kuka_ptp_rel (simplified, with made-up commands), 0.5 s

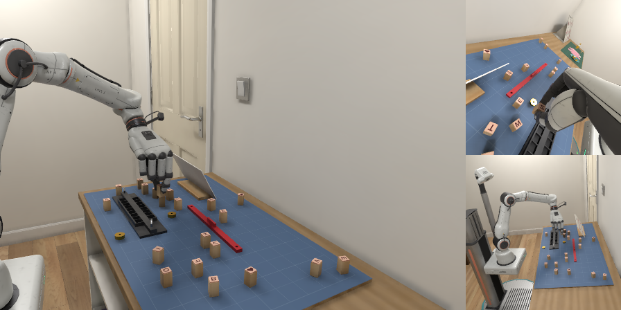R joints -43 17 96 -69 104 91, 523 236 101, 4 -4 -100, 31 -95 5, 4, tips 22 49 176, 23 85 178, 10 63 89, -15 60 80, -31 59 72. Torso joints 359. Base. Camera 286 -806 489, 41 87 -26, 91 -42 3

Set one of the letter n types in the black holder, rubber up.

PTP_REL {A1 -10.99, A2 3.77, A3 -4.58, A4 -0.40, A5 17.10, A6 8.14}
GRIP(0.0)
